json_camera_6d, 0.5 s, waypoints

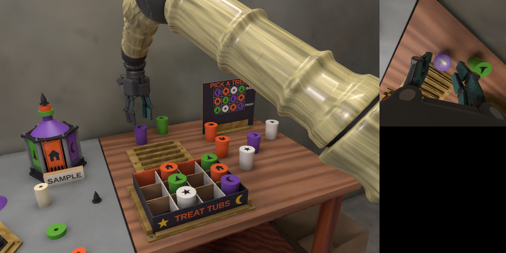R -184 -36 1073, 1 92 39, 73 -28 62, 57. Base. Camera 1302, -1 -92 -40
{"arm": {"position": [-0.184, -0.036, 1.073], "rotation": [-0.681, -0.281, 0.676, 0.732, -0.277, 0.622], "gripper": 0.057}, "base": [0.000, 0.000, 0.000]}

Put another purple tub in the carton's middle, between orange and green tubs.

{"arm": {"position": [-0.184, -0.005, 1.087], "rotation": [-0.672, -0.285, 0.684, 0.741, -0.271, 0.615], "gripper": 0.057}, "base": [0.000, 0.000, 0.000]}
